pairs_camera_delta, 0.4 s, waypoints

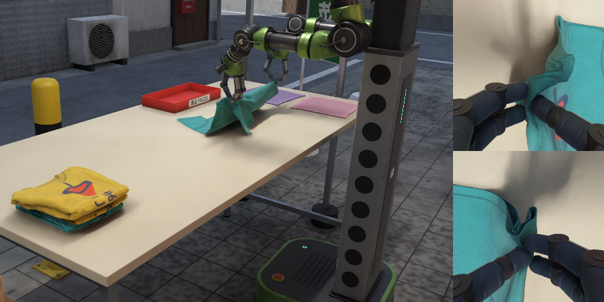R 199 -289 2110, -6 95 31, 97 13 -20, 0, tips 0 -6 142, 12 6 144, -12 7 145. L 19 -185 1814, -1 92 39, -68 -30 67, 0, tips 0 9 143, 12 -8 144, -12 -8 145. Base. Camera 603, 4 -94 -35

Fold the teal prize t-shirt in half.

R: position x=-36 y=-40 z=+8 rotation rx=+0.0 ry=-1.1 rz=-0.4 grip=+1 thumb thumb_x=+0 thumb_y=+15 thumb_z=-8 index index_x=+0 index_y=-11 index_z=-5 middle middle_x=+0 middle_y=-13 middle_z=-6 | L: position x=-36 y=-40 z=+8 rotation rx=-0.1 ry=+0.7 rz=+0.2 thumb thumb_x=+0 thumb_y=-16 thumb_z=-8 index index_x=+0 index_y=+12 index_z=-5 middle middle_x=+0 middle_y=+12 middle_z=-5 | base forward=+0 left=+0 turn_left=+0.0
